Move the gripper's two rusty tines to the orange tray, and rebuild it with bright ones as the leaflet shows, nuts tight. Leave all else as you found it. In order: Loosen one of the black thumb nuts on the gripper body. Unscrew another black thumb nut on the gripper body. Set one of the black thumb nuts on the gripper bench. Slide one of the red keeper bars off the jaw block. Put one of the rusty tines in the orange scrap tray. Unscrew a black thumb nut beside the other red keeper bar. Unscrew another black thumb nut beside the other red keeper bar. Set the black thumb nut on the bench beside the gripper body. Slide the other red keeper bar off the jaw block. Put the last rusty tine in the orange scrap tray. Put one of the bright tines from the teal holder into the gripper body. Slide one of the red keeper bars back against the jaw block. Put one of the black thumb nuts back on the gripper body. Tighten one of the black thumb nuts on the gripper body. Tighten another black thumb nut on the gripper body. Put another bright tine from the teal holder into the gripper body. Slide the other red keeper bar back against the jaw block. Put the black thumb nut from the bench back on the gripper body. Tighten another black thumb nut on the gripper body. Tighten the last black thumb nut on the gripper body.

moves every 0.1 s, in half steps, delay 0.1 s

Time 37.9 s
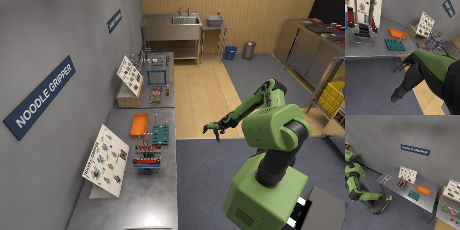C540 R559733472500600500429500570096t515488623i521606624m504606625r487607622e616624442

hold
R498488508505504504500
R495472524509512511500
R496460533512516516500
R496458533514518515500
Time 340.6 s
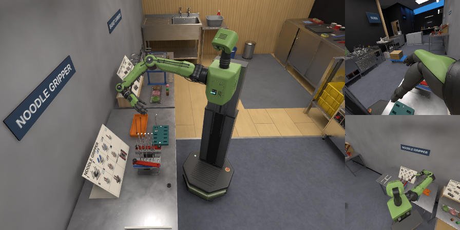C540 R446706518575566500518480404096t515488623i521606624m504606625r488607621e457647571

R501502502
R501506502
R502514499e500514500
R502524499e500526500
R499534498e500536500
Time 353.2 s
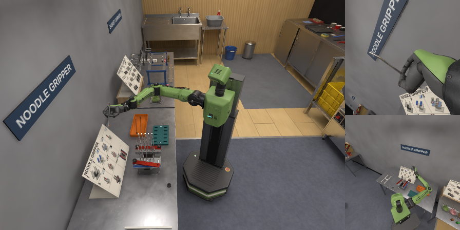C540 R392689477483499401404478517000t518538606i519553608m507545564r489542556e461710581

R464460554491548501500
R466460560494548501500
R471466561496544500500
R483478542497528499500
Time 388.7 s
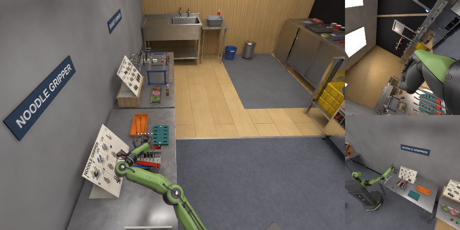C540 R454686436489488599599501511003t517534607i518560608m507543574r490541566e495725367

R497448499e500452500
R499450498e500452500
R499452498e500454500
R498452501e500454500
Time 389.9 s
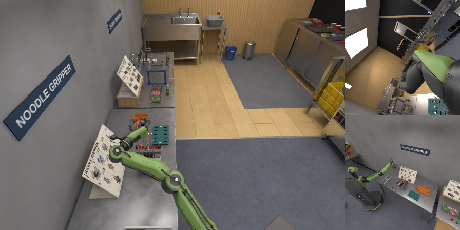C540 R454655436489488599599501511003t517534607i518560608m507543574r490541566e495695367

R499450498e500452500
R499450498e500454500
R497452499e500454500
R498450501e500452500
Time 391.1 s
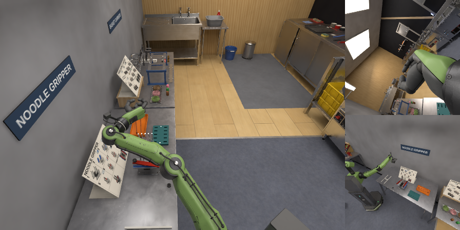C540 R454625436489488599599501511003t517534607i518560608m507543574r490541566e495665367

R499458498e498456501
R499462498e498460501
R500470500e498468501
R500478500e500478500
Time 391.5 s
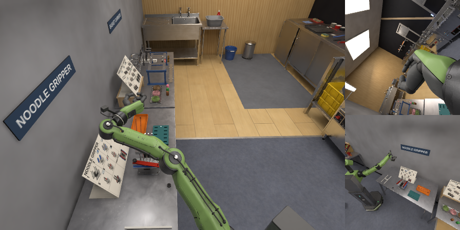C540 R454619435490488599599501510003t517534607i518560608m507543574r490541566e495657367

R500486500e500486500
R500492500
hold
hold
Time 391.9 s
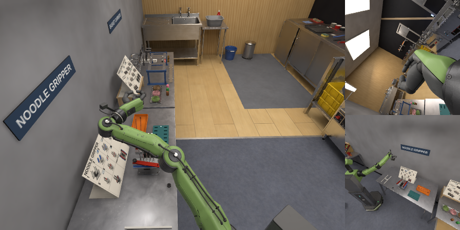C540 R453617436490488599599501510003t517534607i518560608m507543574r490541566e495655367

R502496499
R502492499
R502484499e500486500
R499474498e500474500
R499466498e498466501
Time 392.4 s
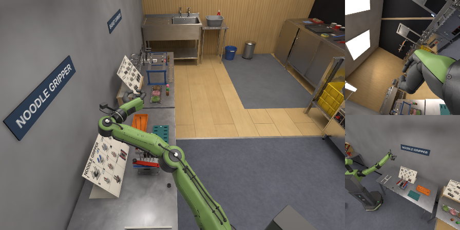C540 R453614436490488599599501510003t517534607i518560608m507543574r490541566e495652367

R499460498e500462500
R500452500e500454500
R500444500e502450499
R502438499e501446497
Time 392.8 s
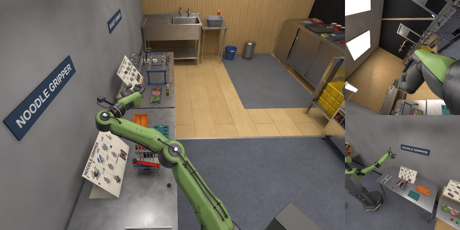C540 R453605436490488599599501511003t517534607i518560608m507543574r490541566e495643367

R502440499e501448497
R499448498e500452500
R497450499e500452500
R498450501e500452500
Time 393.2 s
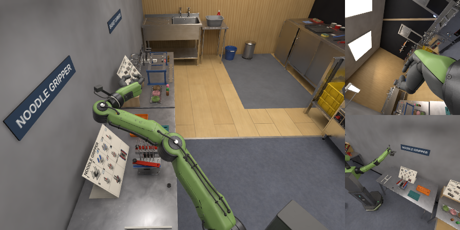C540 R454595435489488599599501511003t517534607i518560608m507543574r490541566e495632367

R498450501e500452500
R499450498e500454500
R499450498e500454500
R499450498e500452500
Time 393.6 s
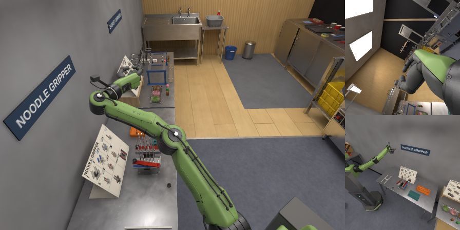C540 R454585435489488599599501511003t517534607i518560608m507543574r490541566e495622367

R498450501e500454500
R498450501e500454500
R498450501e500454500
R499452498e500454500
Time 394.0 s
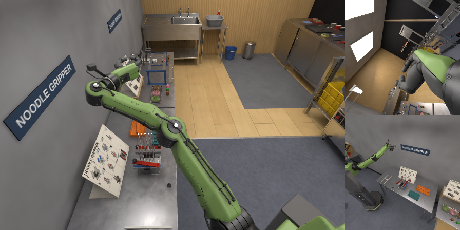C540 R454574436489488599599501511003t517534607i518560608m507543574r490541566e495612367

R499450498e500452500
R499450498e500452500
R500450500e500452500
R500452500e500454500
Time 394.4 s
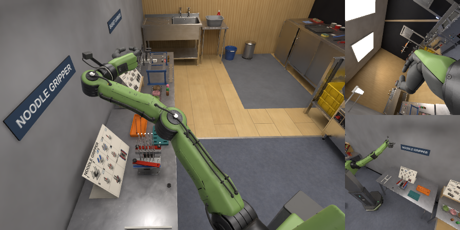C540 R454565435489488599599501511003t517534607i518560608m507543574r490541566e495602367

R498450501e499452498
R497450499e499452498
R499448498e499452498
R499450498e500452500
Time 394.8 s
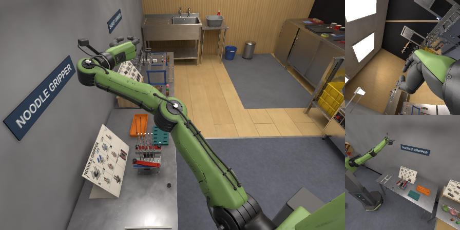C540 R454555436489488599599501511003t517534607i518560608m507543574r490541566e495592367

R500456500e498456501
R500466500e498462501
R498476501e498472501
R497486499
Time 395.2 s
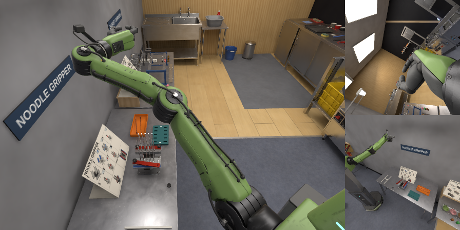C540 R454547436490488599599501510003t517534607i518560608m507543574r490541566e495584367

R499492498
hold
R502496499
hold
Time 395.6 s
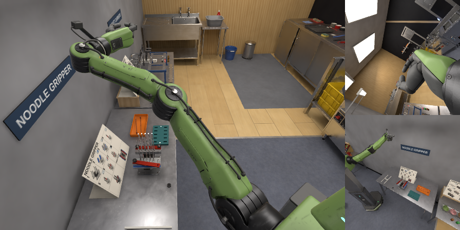C540 R453546436490488599599501511003t517534607i518560608m507543574r490541566e495584367

hold
B500500501
B500500506
B500500515
B500500527
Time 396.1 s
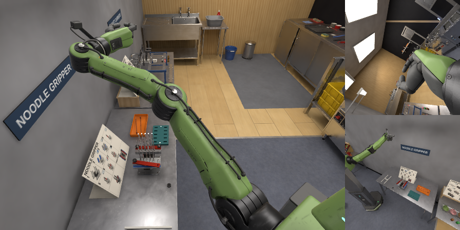C540 R451546434488488599599501512003t517534607i518560608m507543574r490541566e494584366

R497498495 B499500537
B499500547
R499500494 B499500556
B499500563
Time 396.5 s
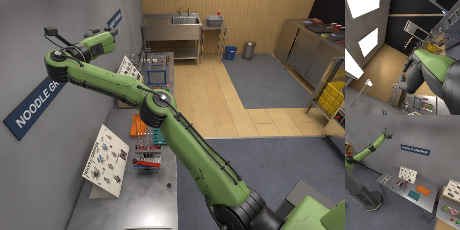C540 R429546413474488596596501527003t517534607i518560608m507543574r490541566e484583355

R500498496 B499500570
B499500576
B499500580
R501498495 B499500583
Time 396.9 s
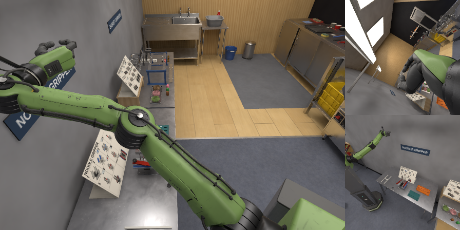C540 R404546377454488588588501547003t517534607i518560608m507543574r490541566e470583333

B499500585
R502498499501498502500 B498500586
B498500585
B499500583
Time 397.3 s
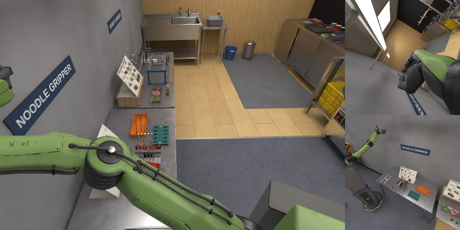C540 R387546338436488576576502565003t517534607i518560608m507543574r490541566e461583306

B499500579
R502500499502500499500 B499500573
B498500567
B499500560
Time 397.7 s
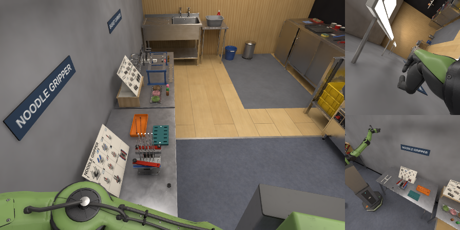C540 R380546296421488561561501579003t517534607i518560608m507543574r490541566e458583280

R503498505 B499500552
R503498505 B499500542
R502498503500500500500 B499500531
R500498504 B500500521
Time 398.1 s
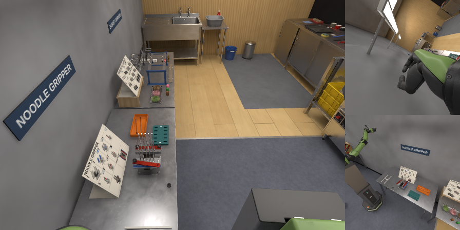C540 R380546271414487550550501587003t517534607i518560608m507543574r490541566e459584265

R499500505 B500500511
B495500503
B485500499
R500500507 B472500500
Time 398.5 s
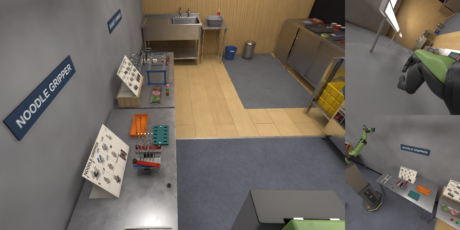C540 R380546269414487549549501587003t517534607i518560608m507543574r490541566e460584266

B459500502
B448500503
B440500503
B435500503
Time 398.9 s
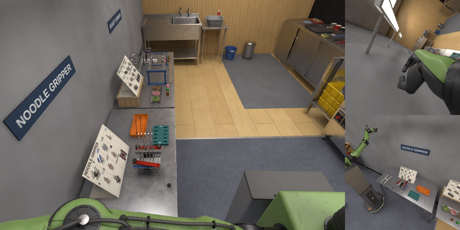C540 R380546291413488549549501587003t517534607i518560608m507543574r490541566e460584285

B433500502
B434500502
B438500502
B446500501
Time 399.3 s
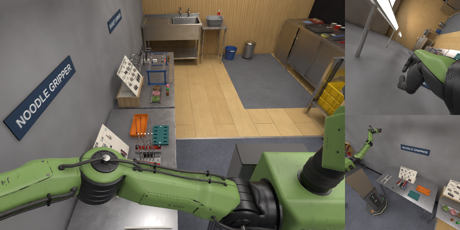C540 R381546317413488548548501588003t517534607i518560608m507543574r490541566e461584312

B456500501
B468500501
B481500501
B494500498
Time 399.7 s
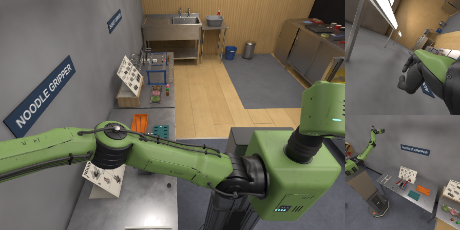C540 R381546332413488548548502588003t517534607i518560608m507543574r490541566e461584325

B500500492
B501500482
B500500472
R499500514 B500500463
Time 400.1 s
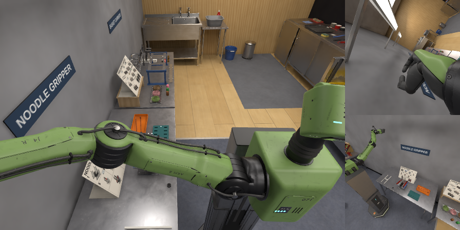C540 R381546336415487551551501586003t517534607i518560608m507543574r490541566e461584330

B500500456
R500498507 B500500448
R502498499500500500500 B500500442
B500500435
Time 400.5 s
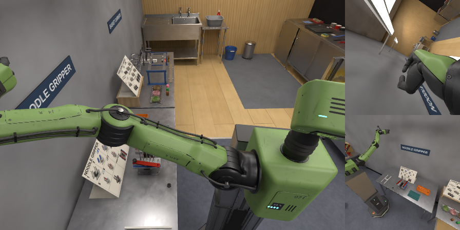C540 R382546367423488563563501578003t517534607i518560608m507543574r490541566e460584347

B500500430
B500500424
B500500420
B501500416
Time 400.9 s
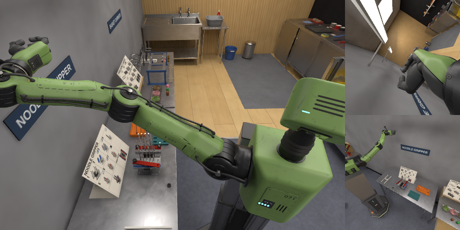C540 R393546414440488579580501560003t517534607i518560608m507543574r490541566e463584373

B501500414
R503498498500502500500 B500500413
B500500412
B500500413
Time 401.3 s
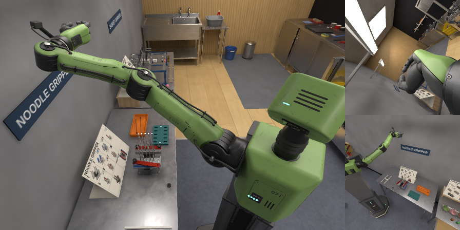C540 R413546453460488591591501541003t517534607i518560608m507543574r490541566e474584401

B500500414
B500500417
B501500420
R500498496 B501500425
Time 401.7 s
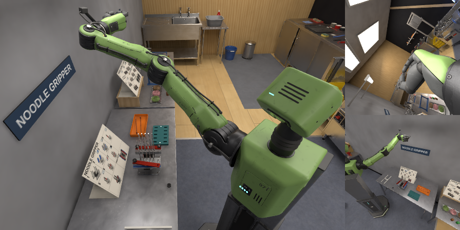C540 R448546494485488598599501515003t517534607i518560608m507543574r490541566e490584424

B500500429
B500500435
B500500442
R501500497 B500500450
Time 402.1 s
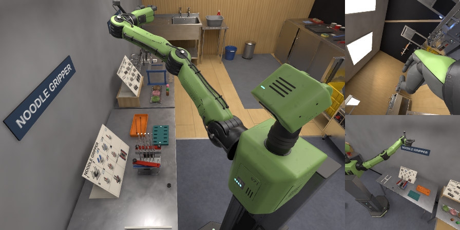C540 R477546515503488599600501498003t517534607i518560608m507543574r490541566e507584440

R497500495500500500500 B500500459
B500500467
B500500476
B500500484
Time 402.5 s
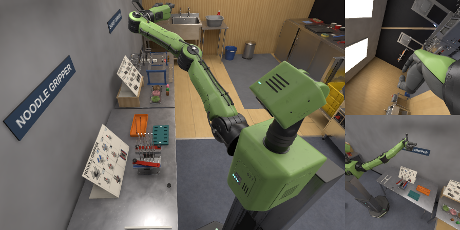C540 R492546523511488599599501489003t517534607i518560608m507543574r490541566e517584447

R498500497
hold
hold
R498498497
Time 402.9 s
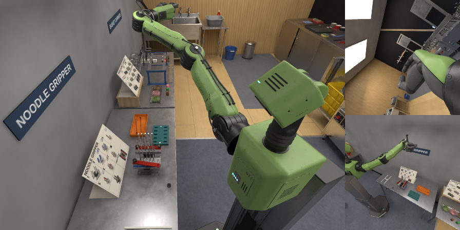C540 R493546524512488599599501488003t517534607i518560608m507543574r490541566e518584448

hold
hold
hold
R488532507495500496500t500492500i499509500
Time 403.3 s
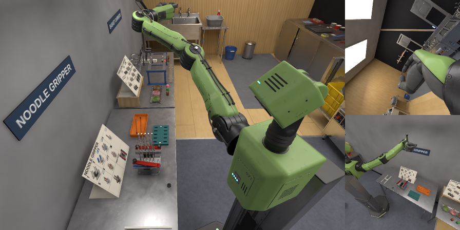C540 R493546524512488599599501488003t517534607i518560608m507543574r490541566e518584448

R473568514488502491500t500488500i499512500
R460600519484502484500i499510500
R454612520482500481500
R453620519481498479500
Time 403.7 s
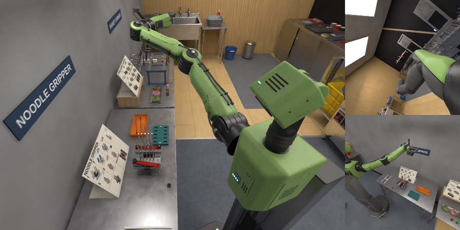C540 R486564527512497599599490488020t517522607i517571608m507543574r490541566e515592450

R456622512480498477500
R459622506481496476500
R460622503482496474500
R463624501482494474500
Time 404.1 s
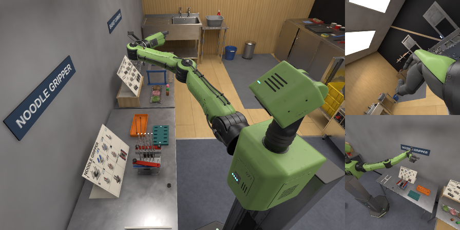C540 R476593529510509599595470493020t517522607i517572608m507543574r490541566e512605452

R465626500482494474500
R470626497482492474500
R474626492481492472500
R480626486481490472500
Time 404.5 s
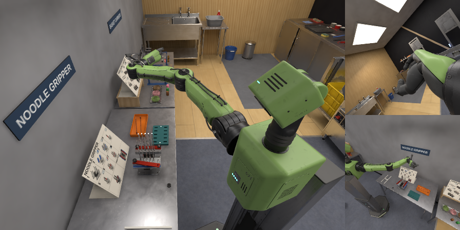C540 R470620528508521598587451504020t517522607i517572608m507543574r490541566e511618453

R484626484480490475500
R488626479480490475500
R493628476479488473500
R497628472477488474500
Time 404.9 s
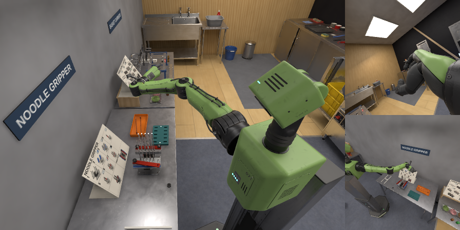C540 R467643524505531595578439516020t517522607i517572608m507543574r490541566e513630454

R500624469479488476500
R504622463478486478500
R508622458478486478500
R512620453475486478500
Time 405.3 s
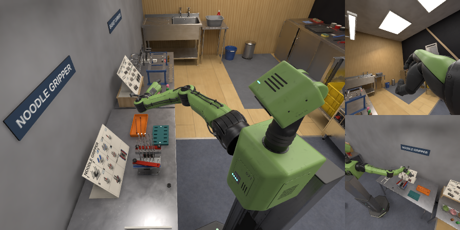C540 R468672516503547588563430535020t517522607i517572608m507543574r490541566e518641454

R516616449473488479500
R517614443473486481500
R519612438472486484500
R519608433471486487500
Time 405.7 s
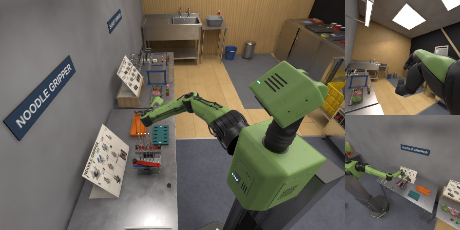C540 R472693505502560580551431551020t517522607i517572608m507543574r490541566e524651452

R520604428470486488500
R519600422470484488500
R518598417469484491500
R516594414468484493500
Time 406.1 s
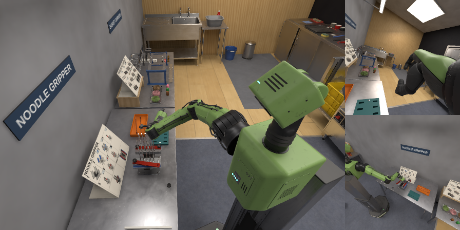C540 R475715489500576565539440570020t517522607i517572608m507543574r490541566e531661450

R514592410466486494500
R511586405466486497500
R508582400465486500500
R504578397464486503500
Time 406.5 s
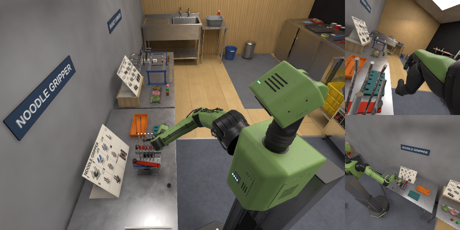C540 R478735467495590542529461587020t517522607i517572608m507543574r490541566e537671444

R502576394463486504500
R497572390464486505500
R493566390463486508500
R491558398467490510500
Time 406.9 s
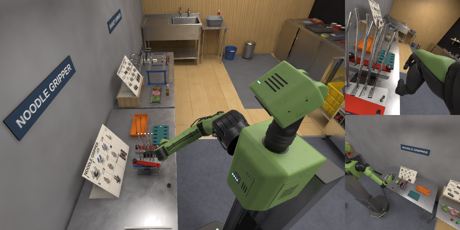C540 R477749444487598518521485597020t517522607i517572608m507543574r490541566e543681436

R492550412470492508500
R492536435478494506500
R493524457486496504500
R497512479492498502500
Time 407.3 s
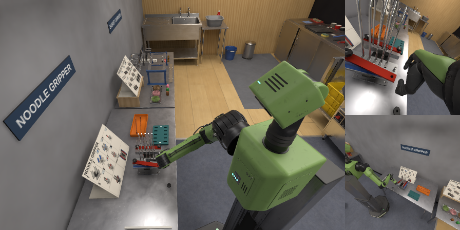C540 R475755432483598505518499598020t517522607i517572608m507543574r490541566e545687430

hold
hold
R502500499
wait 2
R500500500
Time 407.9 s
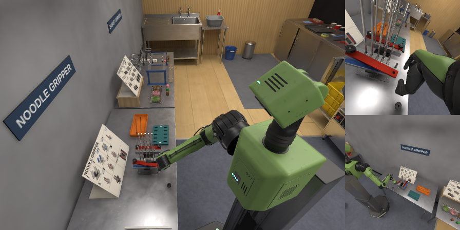C540 R475756431483598503517500598020t517522607i517572608m507543574r490541566e545687429

hold
R498502501
R489510509
R480520517
R480524517499500498500
R487524513500500496500
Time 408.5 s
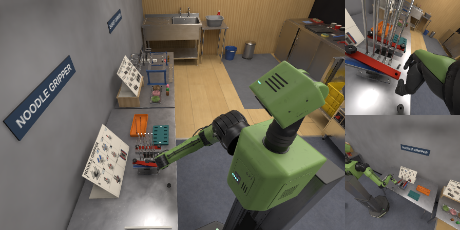C540 R472760434484599503517500598020t517522607i517572608m507543574r490541566e543688428

R492524507499500494500
R498524504499500491500
R500520500499500491500
R500518500499500491500
